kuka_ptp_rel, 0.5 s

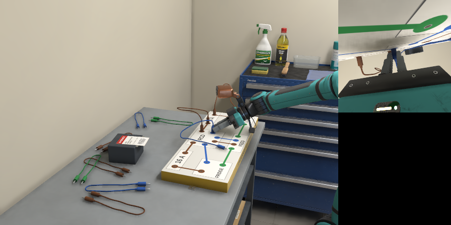R joints 59 -13 129 72 51 -101, 475 -360 63, 87 0 -49, 1 100 0, 12. Base. Camera 721 1123 703, -3 -93 -35, -100 4 -1

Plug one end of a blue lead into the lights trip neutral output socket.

PTP_REL {A1 -0.02, A2 0.12, A3 0.25, A4 0.30, A5 -0.12, A6 -0.46}
GRIP(0.1)
